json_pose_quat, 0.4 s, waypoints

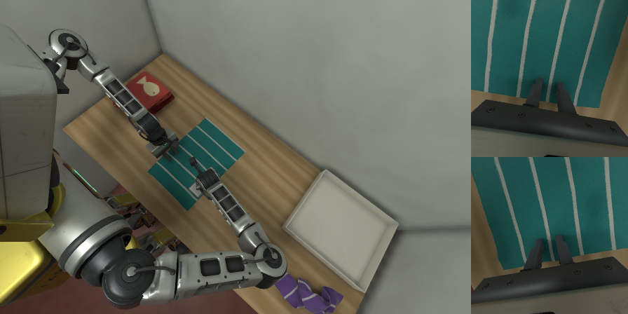R 319 -112 795, 1 27 -96, 100 -4 0, 26. L 328 59 796, -1 -28 -96, -100 5 0, 28. Base. Camera 216 -298 1653, 31 17 -94, 64 -77 8
{"right": {"position": [0.319, -0.112, 0.795], "rotation": [0.096, -0.715, -0.685, -0.099], "gripper": 0.026}, "left": {"position": [0.328, 0.059, 0.796], "rotation": [0.102, 0.683, -0.716, 0.100], "gripper": 0.028}, "base": [0.000, 0.000, 0.000]}

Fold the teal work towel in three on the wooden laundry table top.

{"right": {"position": [0.319, -0.112, 0.792], "gripper": 0.023}, "left": {"position": [0.327, 0.059, 0.793], "rotation": [0.103, 0.684, -0.716, 0.100], "gripper": 0.024}}
